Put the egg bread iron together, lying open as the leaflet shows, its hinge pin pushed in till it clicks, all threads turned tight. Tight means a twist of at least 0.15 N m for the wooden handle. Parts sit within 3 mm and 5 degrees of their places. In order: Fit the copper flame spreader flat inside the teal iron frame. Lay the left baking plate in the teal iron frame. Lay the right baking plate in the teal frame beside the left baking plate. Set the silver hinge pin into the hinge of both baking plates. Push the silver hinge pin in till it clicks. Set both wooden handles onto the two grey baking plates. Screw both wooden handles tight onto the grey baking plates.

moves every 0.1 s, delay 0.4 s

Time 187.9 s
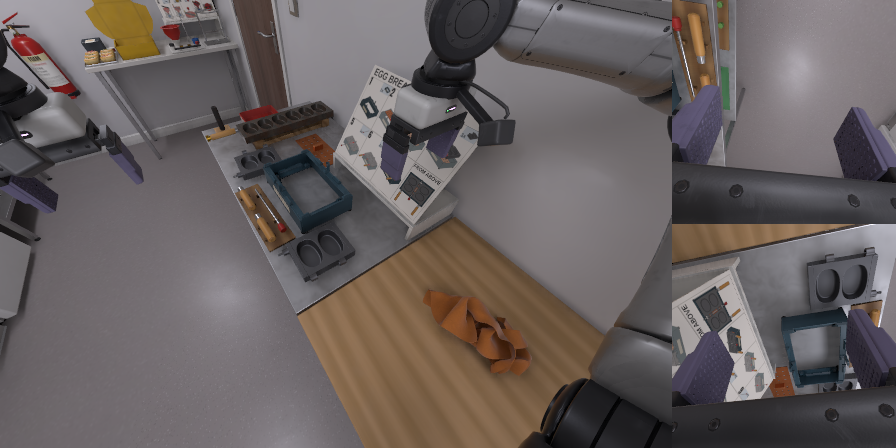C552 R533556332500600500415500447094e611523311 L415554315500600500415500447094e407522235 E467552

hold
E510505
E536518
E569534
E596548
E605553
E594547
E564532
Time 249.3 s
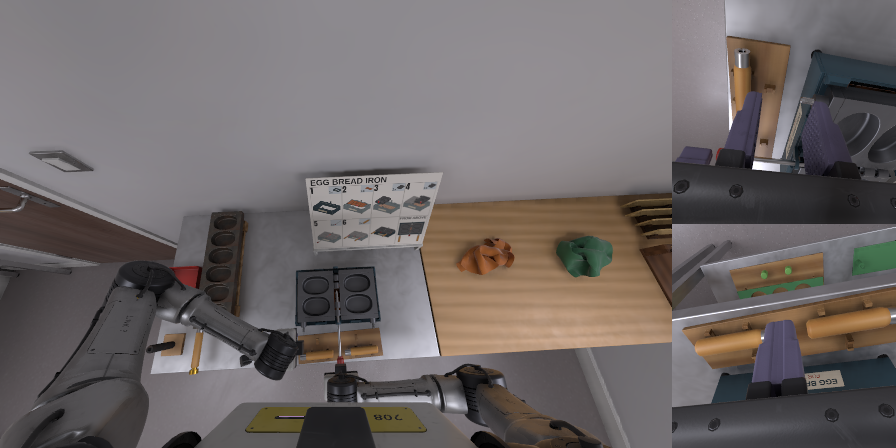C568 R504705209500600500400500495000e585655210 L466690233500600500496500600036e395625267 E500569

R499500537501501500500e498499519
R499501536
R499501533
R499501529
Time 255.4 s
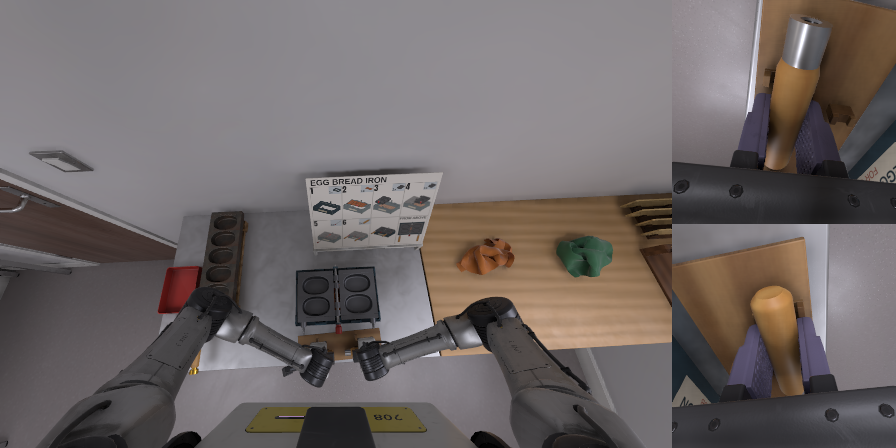C568 R525724223500600500508500400024e595644248 L487724220500600500492500600024e420646255 E500569

R503489497500526500500 L495489498500523500500e497496506
R504491496500529500500 L494491496500525500500e495497503
R504492496500530500500 L494492496500526500500e493499499
R504493496500530500500 L494492497500527500500e492499497
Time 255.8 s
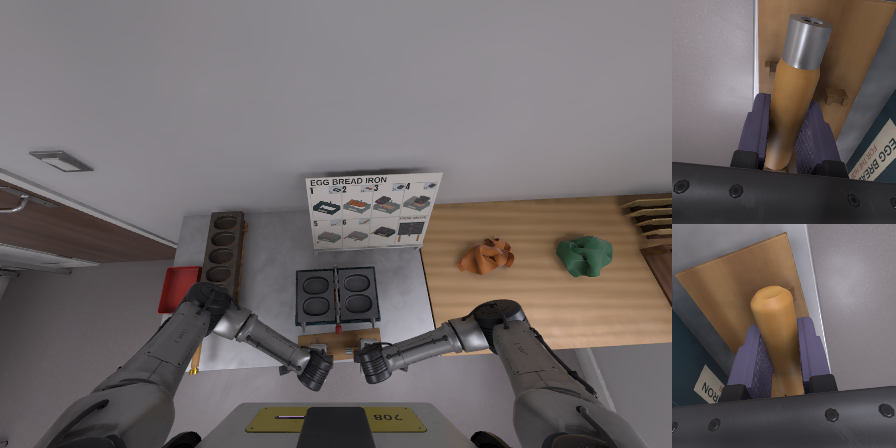C568 R526718223500600500491500400024e598643246 L486718220500600500505500600024e419644258 E500569

R504493496500530500500 L494493497500527500500e494498500
R504492497500530500500 L494493497500527500500e494498499
R504493498500530500500 L494493498500527500500e492499497
R505494499500530500500 L493493498500526500500e493497500
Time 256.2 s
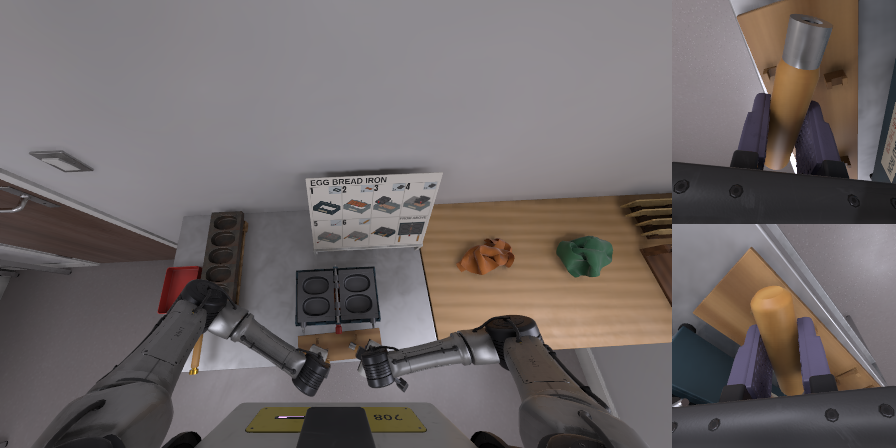C568 R527714222500600500450500413024e603643238 L483714218500600500542500591024e417643259 E500569

R505494501500530500500 L492495500500526500500e493496502
R506495503500529499500 L492496502500527500500e490497499
R506496503500527500500 L491497503500527500500e487498496
R505497503500523500500 L491497503500526500500e488497497
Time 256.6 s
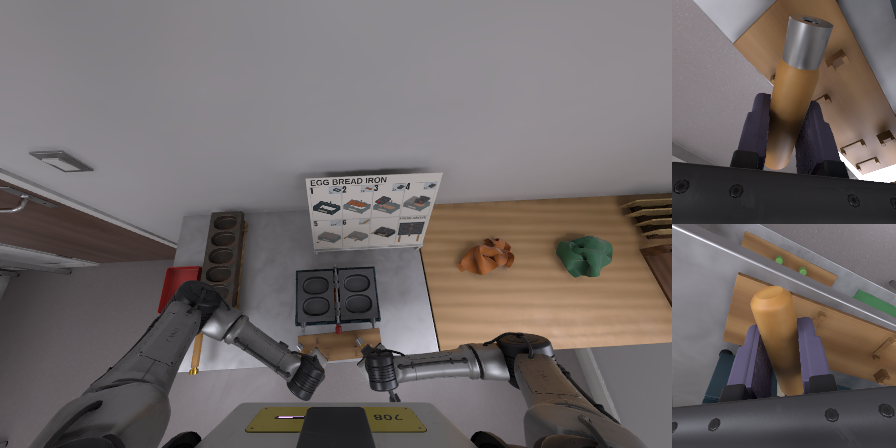C568 R529711220500600499421500439024e607643229 L481711217500600500571500571024e414642258 E500569

R504498503500516500500 L492497503500524500500e491496500
R503499502500510500500 L492498503500521500500e491496498
L494499502500515500500e494497499
R500499500500501500500 L497499500500509500500
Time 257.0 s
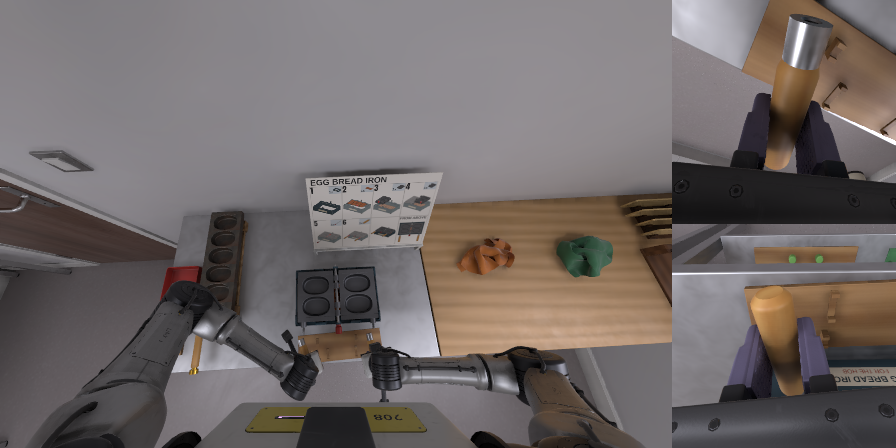C568 R531709221500600499402500478024e611643221 L477709218500600500593500538024e410641258 E500569

hold
L500499500500501500500
hold
hold
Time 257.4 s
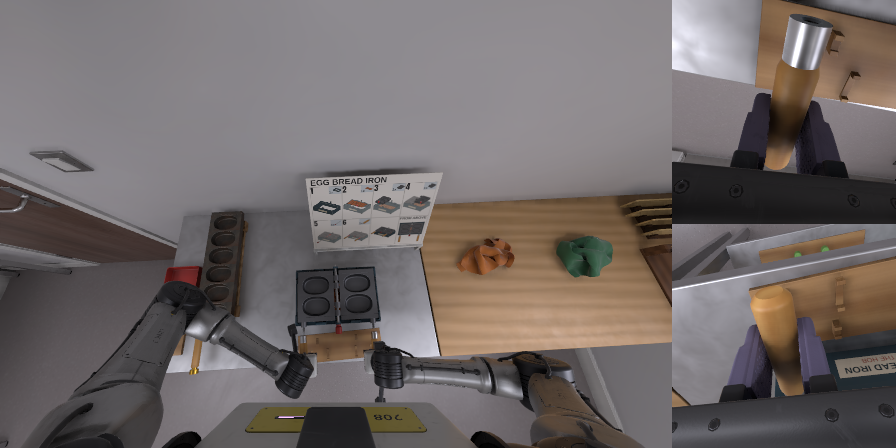C568 R533708222500600499400500495024e612642218 L474709219500600500600500507024e406639258 E500569

R500500501 L500500501
R500500502 L500500502
R500500504 L500500505
R499500505 L500499506
R499500507 L499499508
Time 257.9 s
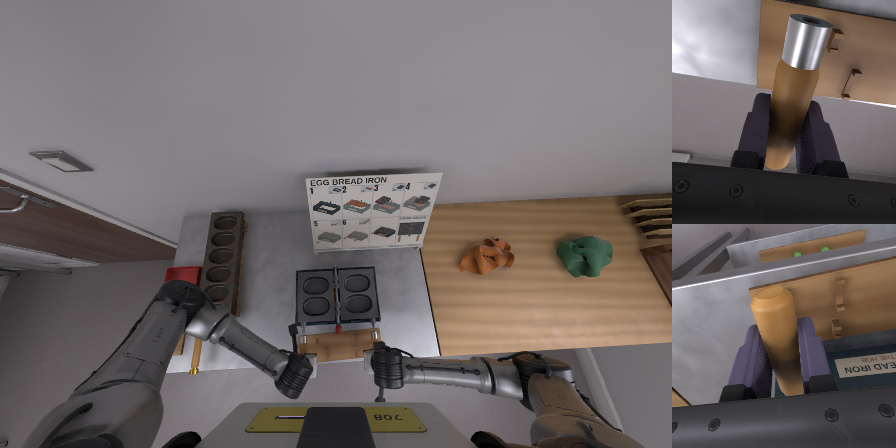C568 R532708222500600499400500495024e612642218 L474708219500600500600500504024e406639259 E500569

R500500508 L499500508
R500500509 L499500508
R500500508501500500500 L500500507
R499500505 L500500505
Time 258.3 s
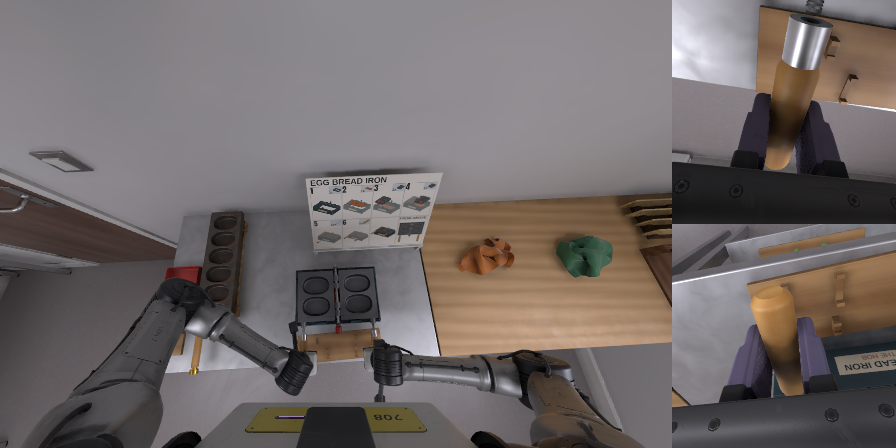C568 R532708224500600499400500495024e612642219 L474708221500600500600500505024e406638259 E500569

R500500503 L500500503
hold
hold
R500500501500500500516 L500499502500500500516
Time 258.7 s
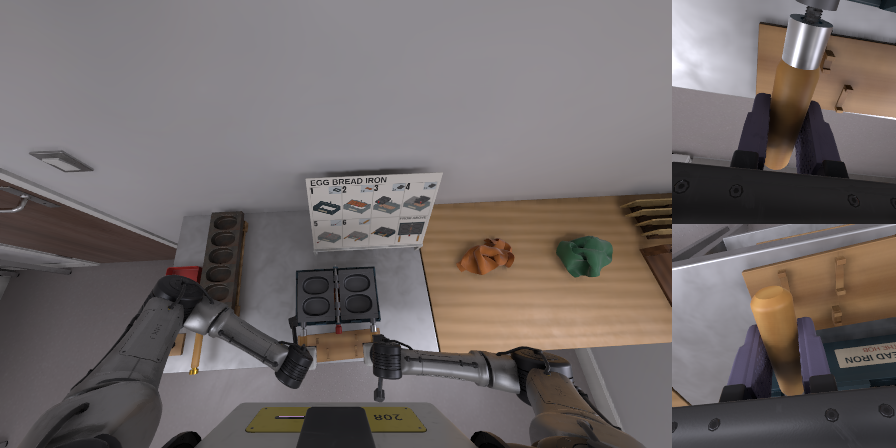C568 R532708227500600500400500495024e611642220 L474708224500600500600500504024e405637261 E500569

hold
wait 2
L500500500
hold
hold
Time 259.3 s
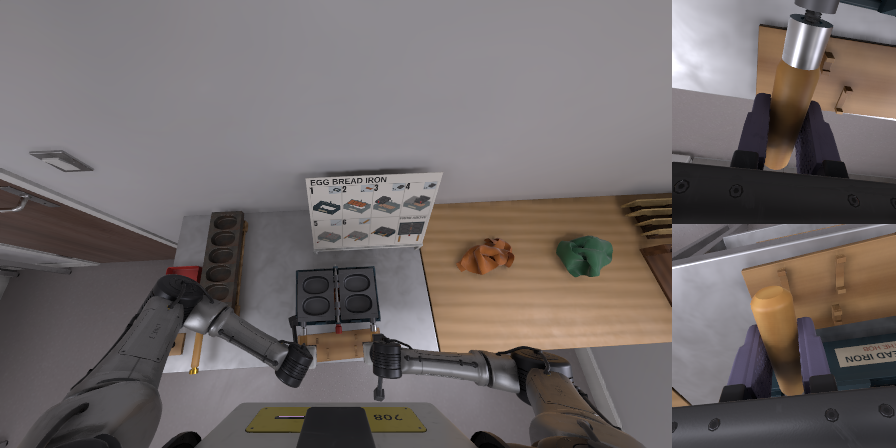C568 R532708227500600500400500495024e611642221 L474708225500600500600500504024e405637261 E500569

hold
R500498500 L500497500
R500493499501500500500 L500493499501500500500
R500487498503498500500 L500487498504499500500
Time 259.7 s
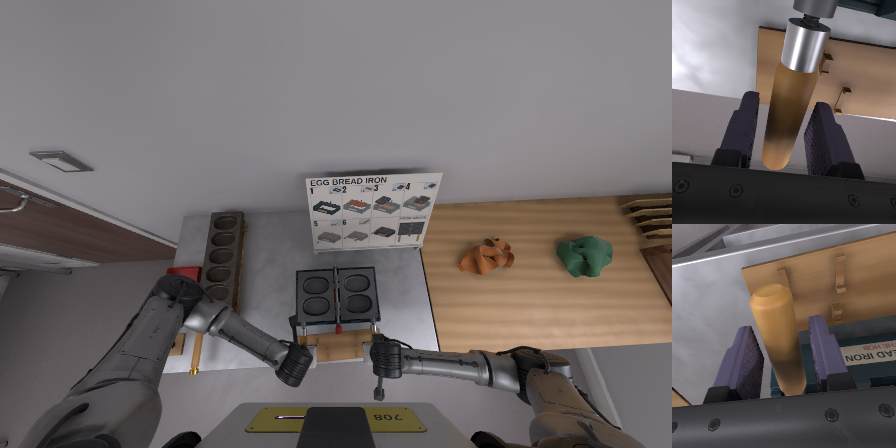C568 R532708227500600500400500495040e611642221 L474708225500600500600500504040e405637261 E500569

R500481494507495500500 L500482494507498500500
R501482491511487499500 L500482490511495500500
R501488487515477498500e502498500 L501487487515491500500
R501493486519466494500e499501503 L502493485519487498500e503522464
R501496485522457489500e494504505 L502497485522483496500e496525445
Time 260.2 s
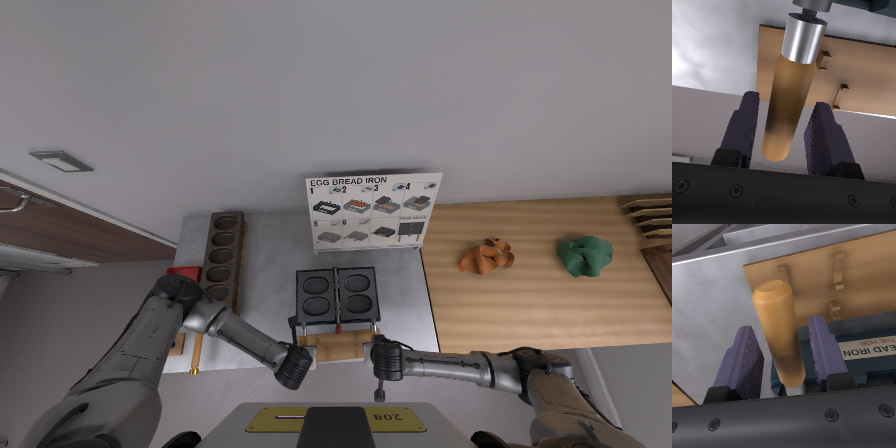C568 R532705227500600502400500494040e612642220 L474705225500600503600500505040e405637261 E500569

R500498485524453484500e489506507 L500498485524481495500e491522432
R500498488525452480500e485508509 L499498487525481493500e490516430
R500499491524454475500e485509503 L500499491525481491500e491510434
R500500495525456471500e490508485 L500500494525482489500e493505438
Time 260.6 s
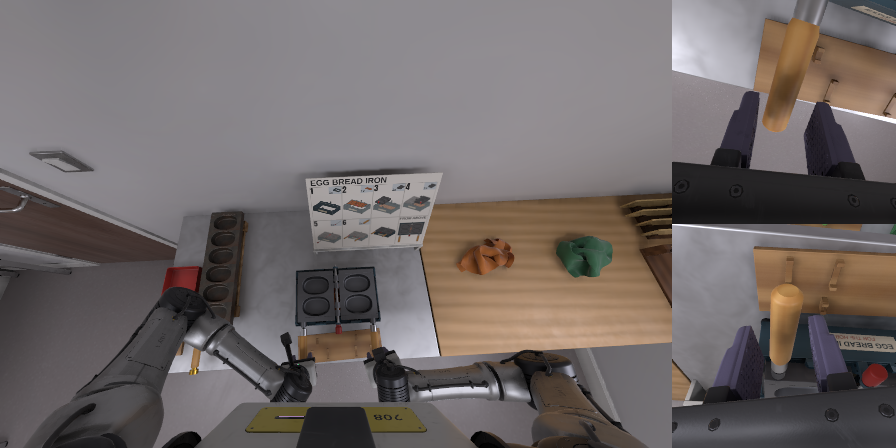C568 R533700222500597523408509463040e613641220 L474699220500597524598496517040e406643252 E500569

R500501497525459467500e496506468 L500501497525484488500e496501443
R501502498525463464500e497504464 L500503499525486486500e498498447
R500504499525466460500e493504469 L499505500526487485500e503498456
R500506499526469457500e490505474 L499507498526488484500e509499463
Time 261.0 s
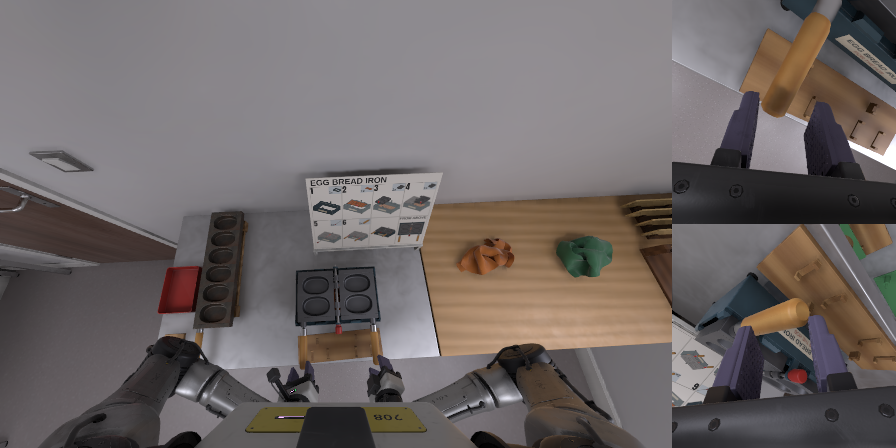C568 R533699217498583556459550424040e607645222 L474698215498583555589476539040e402650224 E500569

R500508498526474455500e488505471 L500509497525490483500e514502472
R500508497526478453500e486505470 L500509497525492482500e517502474
R500508496525482451500e484504467 L500508497524493482500e519501473
R500507496524486449500e482504471 L500508496523495481500e522501475
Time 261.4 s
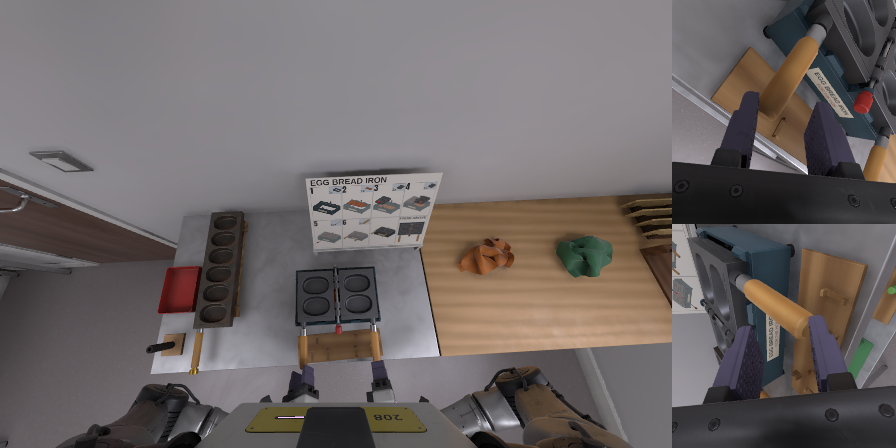C568 R533700216497558581535576446040e605647209 L474699214497558581571444543040e402650202 E500569

R501506495521490448500e482503474 L500507496520496480500e522501478
R500505498518494448500e484502478 L500506497516498480500e519501482
R500504498513496448500e488500480 L500504498511499480500e514500487
R500502500509498447500 L500502501507499480500e509499491
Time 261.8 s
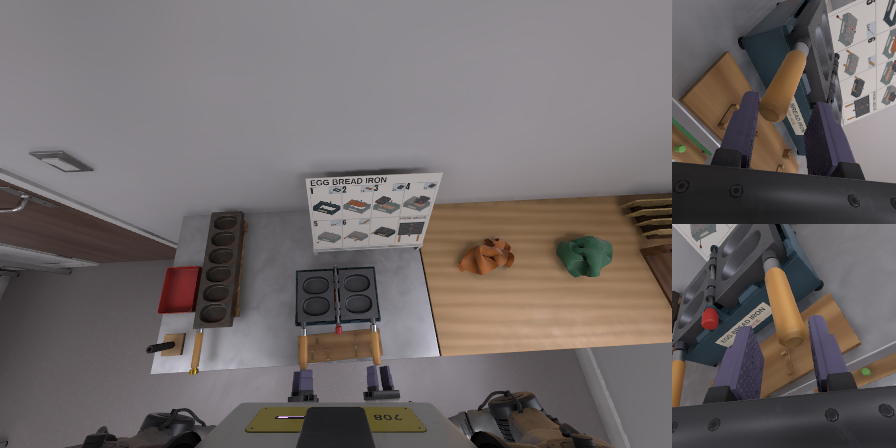C568 R533703215496526597591541493040e599649197 L474703213496526596547415525040e409650190 E500569

R500501504506499447500 L500501504504499479500
R500501508504500447500 L500501508502500479500
R499501512503500447493 L499500512501500479493
R499500514502500446500 L499500514501500479500
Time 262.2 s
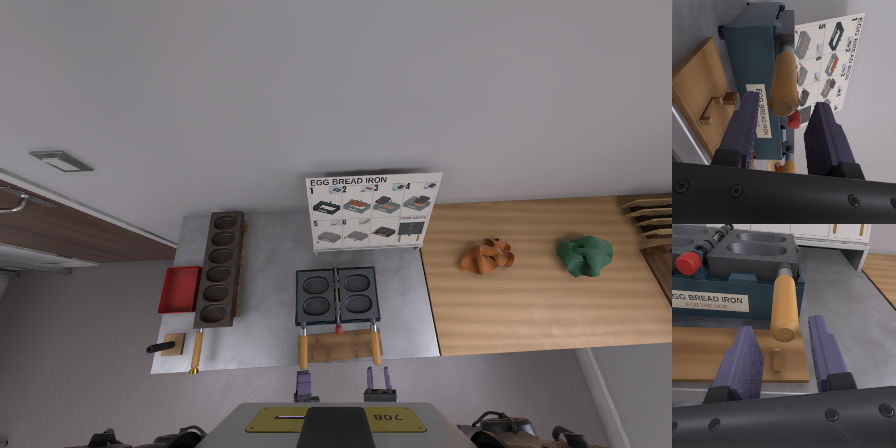C568 R533705214496503600593465505040e592649187 L474705211496503600518402503040e417651182 E500569

R499500515502500450500e504500503 L499500515501500481500
R500500514502500455500e503501504 L499500514501500483500
R500500511502500465500e502500503 L499500511501500486500
R500499507501500476500 L500500507500500491500
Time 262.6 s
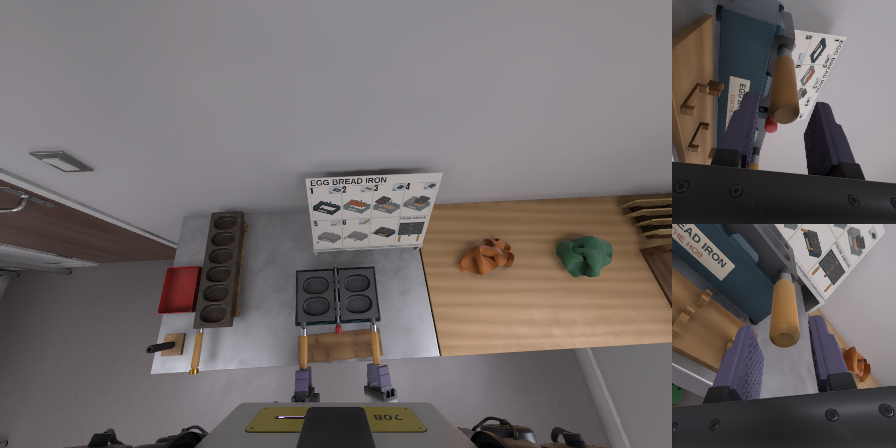C568 R533706217496500600540408501040e591649185 L474706214496500600487401500040e417651183 E500569

R500500504501500486486 L500500503500500495486
L500500502
hold
hold
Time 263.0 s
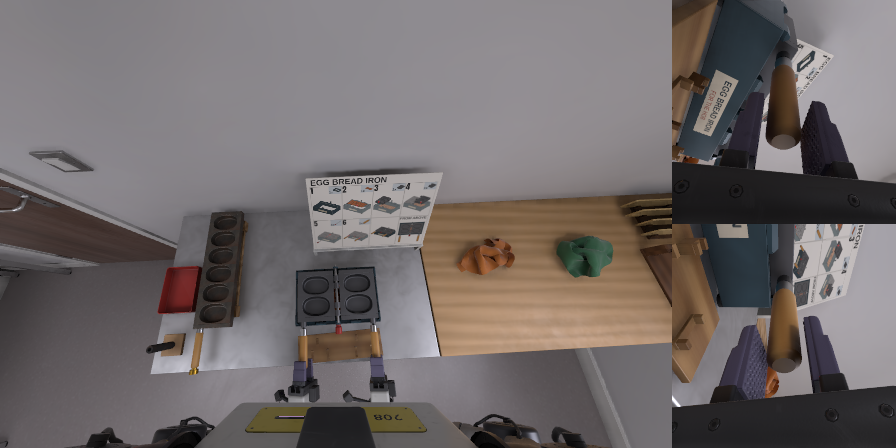C568 R532706222496500600476403499033e593649186 L474706220496500600462408498033e416652186 E500569

R500500500500500500494 L500500501500500500494
hold
hold
R500500500499500508500 L500500501499500508500
R500500500499500519500 L500500501499500518500
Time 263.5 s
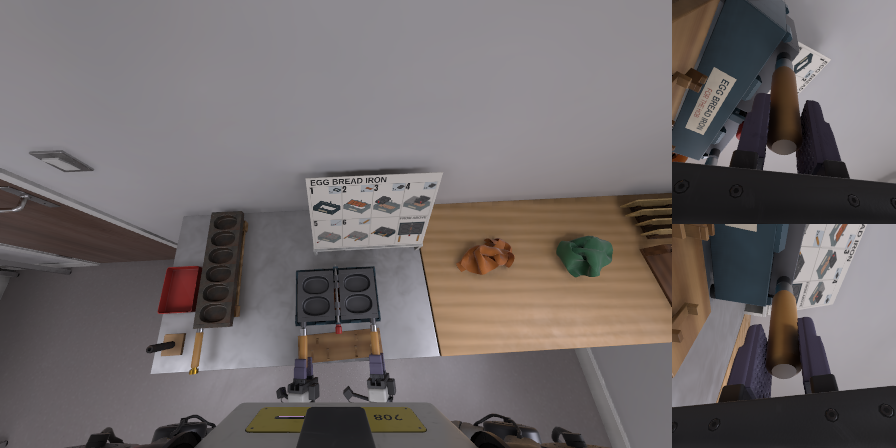C568 R532706223496500600464407498024e593649186 L474706221496500600458409498025e416652187 E500569

R500500500498500532500 L500500501498500532500
R500500500498500544500 L500500501498500544500
R500500500497500552500 L500500501497500552500
R500500500497500555500e501502508 L500500501497500555500
R500500500497500555500 L500500501497500555500
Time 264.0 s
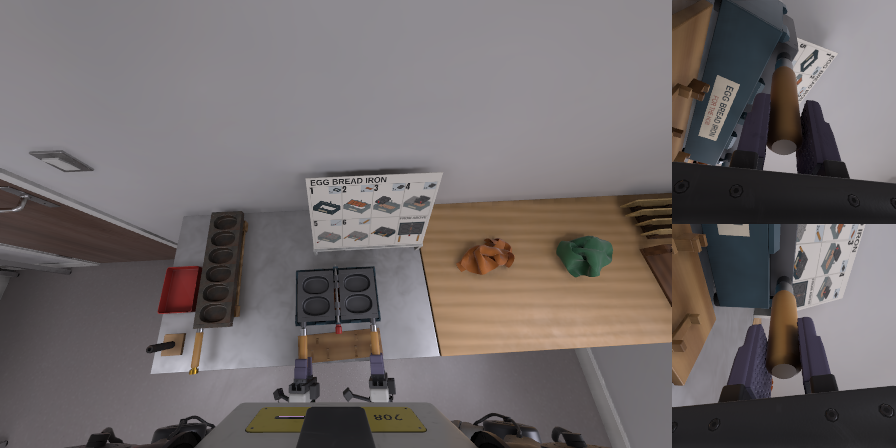C568 R532706223496500600482402499024e593649187 L474706221496500600475403499025e415652186 E500569

R500500500497500555500 L500499501497500555500
R500500500497500556500 L500499500497500556500
R499500500497500556500 L500500500497500556500e502498496
R500500500497500556500 L500500500497500556500
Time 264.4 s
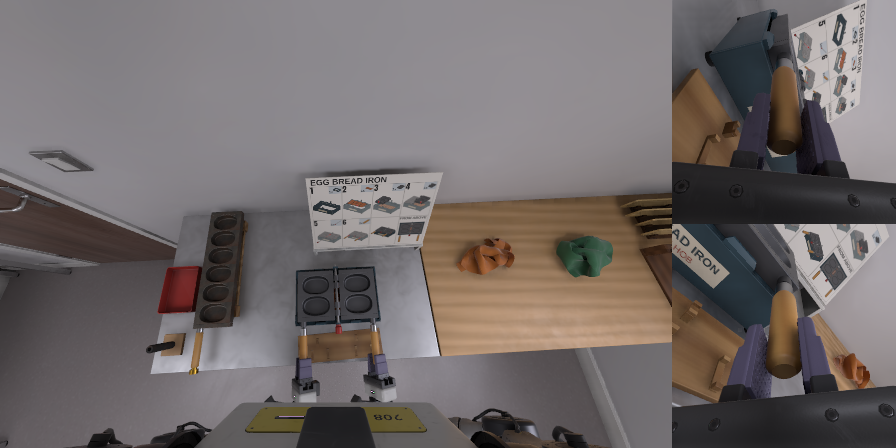C568 R532706223496500600555417502024e593650189 L474706221496500600550413502025e416651184 E500569

R500500500497500556500e499502507 L500499500497500556500
R500500500497500556500 L500499500497500556500
R499500500497500556500 L500500500497500555500
R499500500497500556500 L500500500497500556500
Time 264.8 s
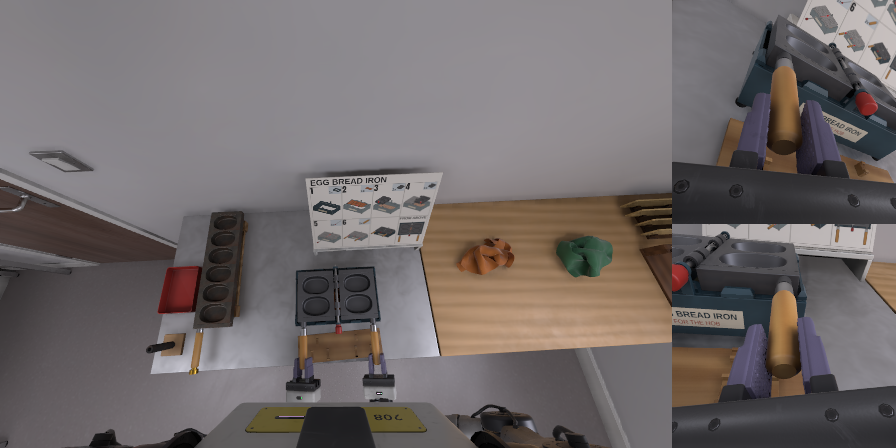C568 R532706223496500600599484504024e593650191 L474706221496500600597478504025e416650181 E500569

R499500500497500555500 L500499500497500556500
R500500500497500556500e500502506 L500499500497500556500
R500500500497500556500 L500500500497500555500
R500500500497500553500 L500500500497500553500e502498495
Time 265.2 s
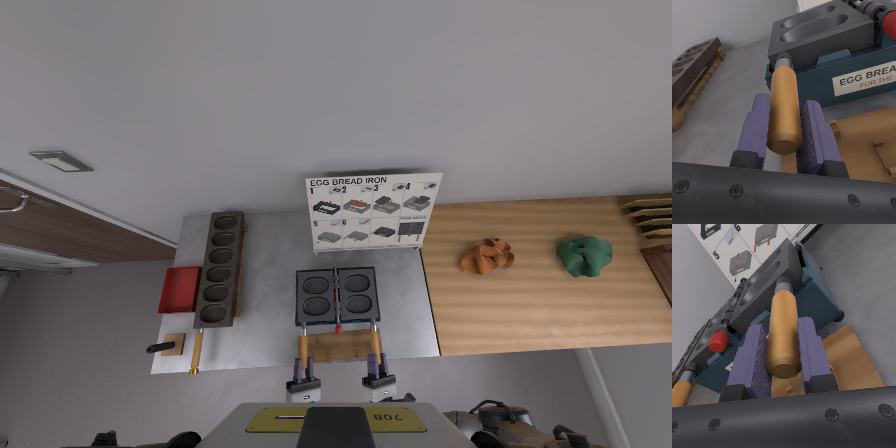C568 R532706223496500600578563503024e593651193 L474706221496500600582557503025e417649178 E500569

R500500500497500549510 L500500500497500550510
R500500500498500538507 L500500500498500538507
R500500500499500524500 L500500500499500524500
R500500500500500505500 L500500500500500504500
